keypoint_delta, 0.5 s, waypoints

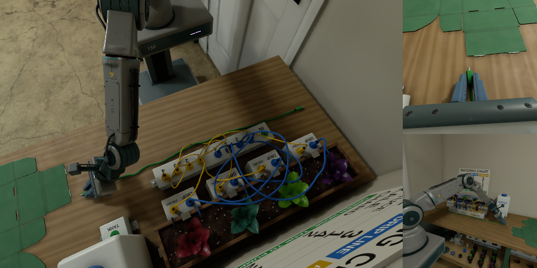R -347 689 122, -65 70 -29, -41 0 91, 12. Camera 714, 0 91 42, 100 0 0

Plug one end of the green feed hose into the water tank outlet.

R481380482547536517573548498
